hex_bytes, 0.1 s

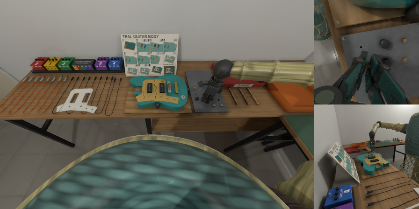R 307 563 432, 0 100 0, 43 0 90, 8. Base. Head 7 55. Camera 635, 0 82 57, 100 0 0

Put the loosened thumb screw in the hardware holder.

8027FE823800800800FFF800800800800800
